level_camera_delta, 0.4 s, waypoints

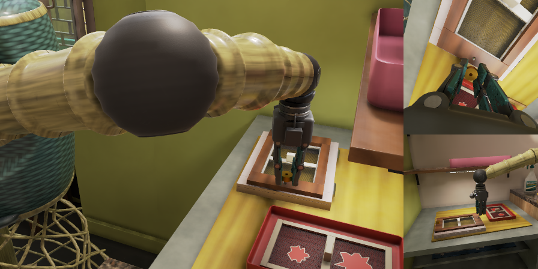R 193 475 752, 1 100 0, 99 -1 -12, 23. Camera 564, 0 45 89, 100 0 0

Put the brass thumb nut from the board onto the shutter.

R502504518500500500490
